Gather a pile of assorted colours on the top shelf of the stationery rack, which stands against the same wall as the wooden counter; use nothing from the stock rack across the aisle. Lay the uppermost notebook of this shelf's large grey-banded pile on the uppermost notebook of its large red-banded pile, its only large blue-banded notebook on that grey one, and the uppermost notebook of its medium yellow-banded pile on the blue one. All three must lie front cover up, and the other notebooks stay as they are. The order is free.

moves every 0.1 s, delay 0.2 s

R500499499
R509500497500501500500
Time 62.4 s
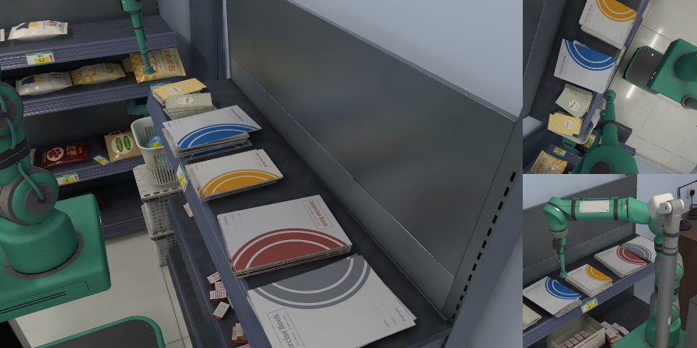C536 R424608519510600498447503415040e374537435

R522501494500504500500
R532502485501506500500
R537503474501507499500
R538504464501508499500
R535506459500509499500
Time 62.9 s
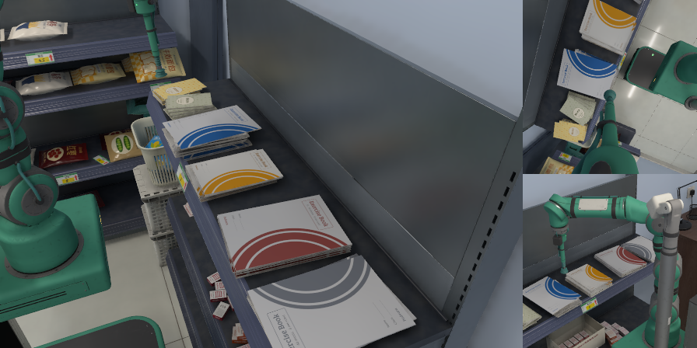C536 R436609513509600498441504420040e375537435

R532507456500509499500
R531507455500509498500
R530506455500509498500
R528506455500509498500
R527507454500509498500
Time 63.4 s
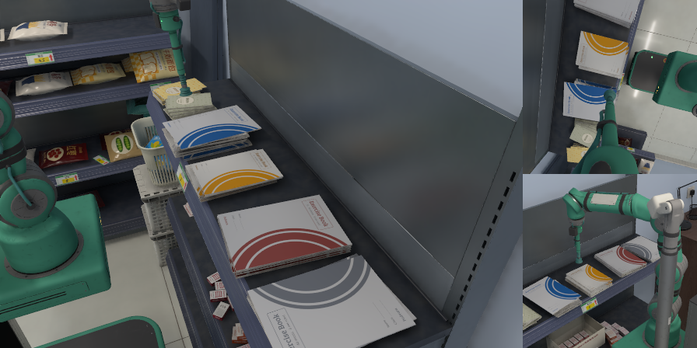C536 R454613490510600498428506431040e373537430

R526508453500508497500
R526507453500508496500
R526507453501509494500
R525508454502509492500
R524507453502508490500
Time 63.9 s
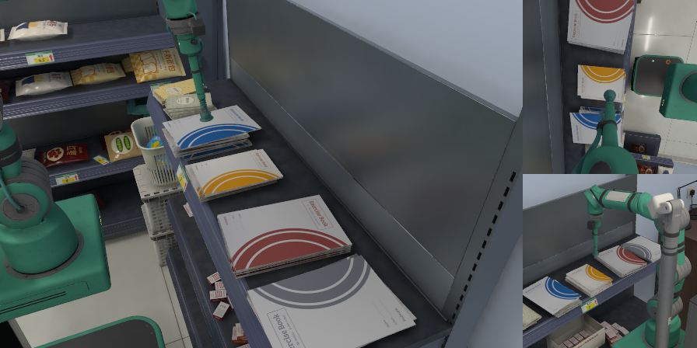C536 R469618465515599499418512444040e370537427

R525508453502508489500
R525508453501509488500
R524508453501509487500
R524508453500509486500
R524508453499509486500
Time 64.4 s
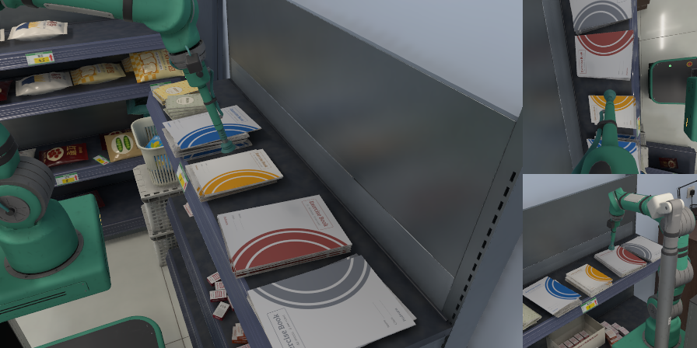C536 R483622439534594501414531458040e363538426

R525509453499509486500
R525509453498508486500
R525509453497508486500
R524510453497508488500
R525510453496507490500
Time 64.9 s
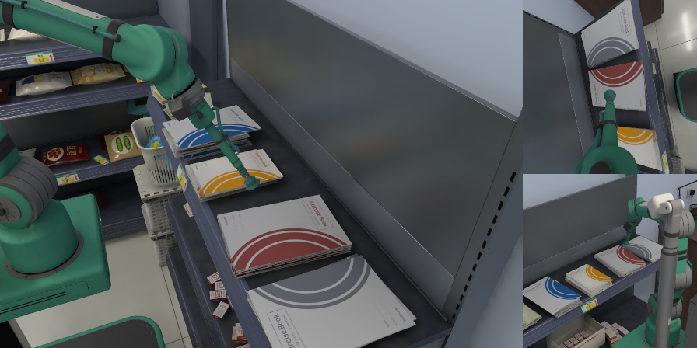C536 R497627414555583493419551471040e362538428

R526511454496506492500
R526511455496505494500
R527512455496504497500
R527513456496503499500
R526513460496502501500
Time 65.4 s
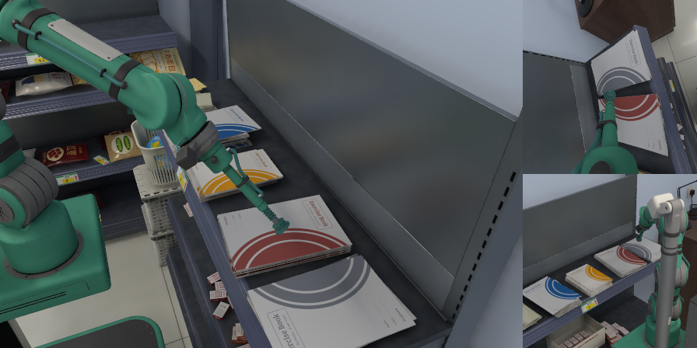C536 R511633389563576483423559476040e377539425

R524512466497502501500
R520511475498502501500
R516509484499501501500
R511505491
R504502496499500500500
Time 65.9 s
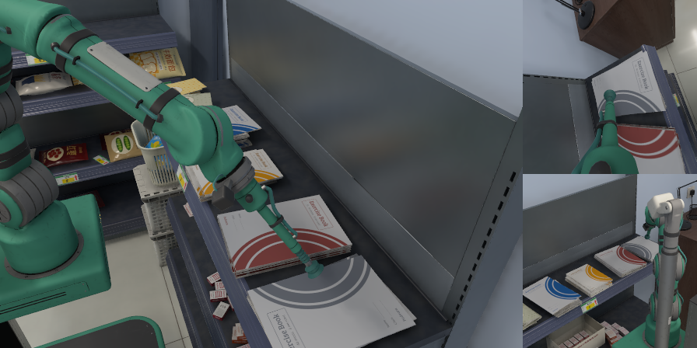C536 R523640373560577479421556476040e394542419

hold
hold
hold
hold
hold
R500498501
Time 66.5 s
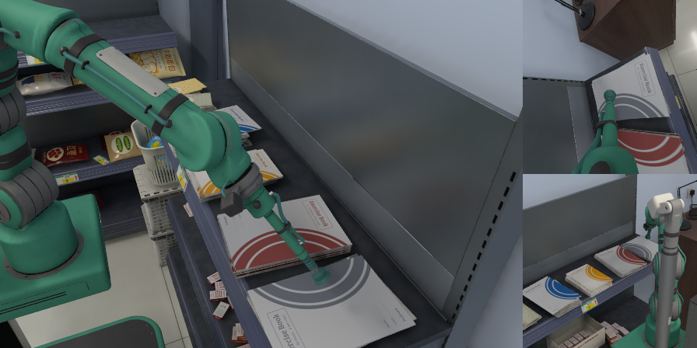C536 R524641372560577478421556476040e395543418

hold
R500499500
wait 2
R503505500502500504460
R505511500504500509500
R508516499505500513500
R507518499506500514500
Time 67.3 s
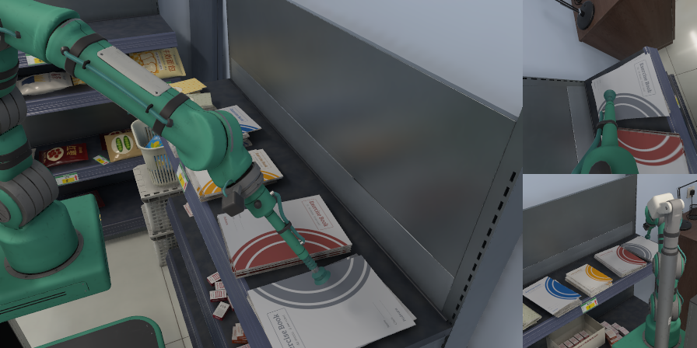C536 R525642372557580480418553477040e400544417

R506519500506500514500
R504519500506500514500
R503519500506499514500
R502518500506499513500
R501516500504500510500
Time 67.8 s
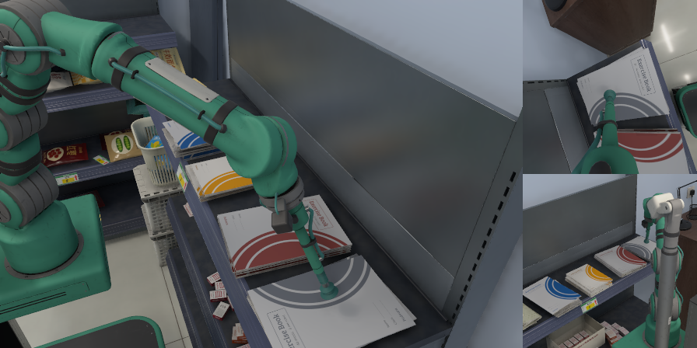C536 R528653372534593489407531481000e418552410

R500513500503500507500
R499512500502500504500
R499511500
R500507500
R499502501
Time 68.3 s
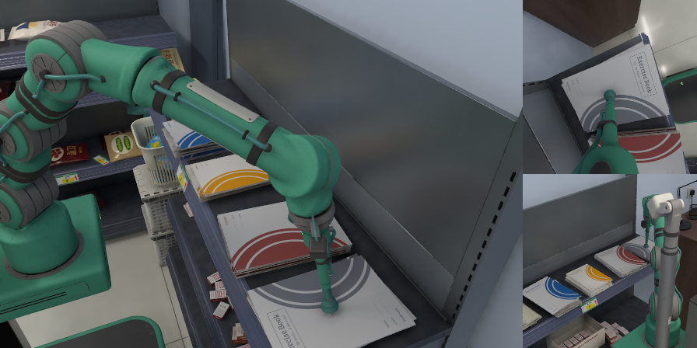C536 R529661371520598496403519482000e427558406

R499494501
R500486500
R501474500
R500465501
R500464504
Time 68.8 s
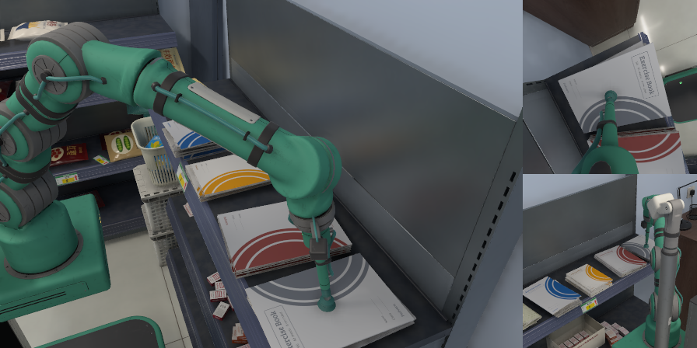C536 R528658372519598496403518482000e426557407

R499472505
R500484503
R501495501
hold
hold
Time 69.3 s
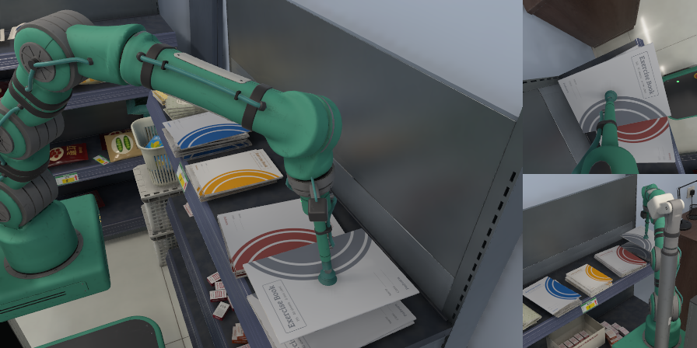C536 R528644373520598495403519482000e423555408

hold
hold
hold
R502501499
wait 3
R496499513
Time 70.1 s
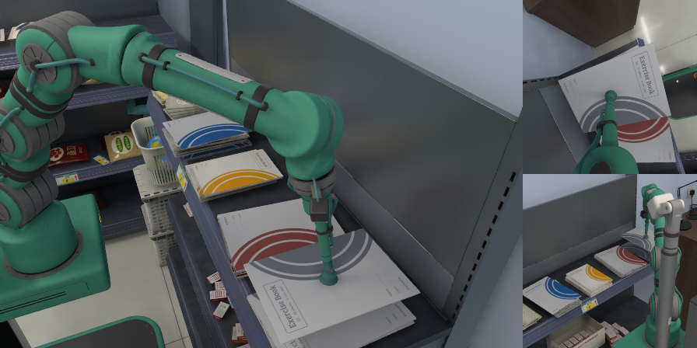C536 R528645373520598495403519482000e424555408

R491500527500501500500
R487499539501502500500
R484499546502503502500
R482499549503503502500
R482501550503503503500
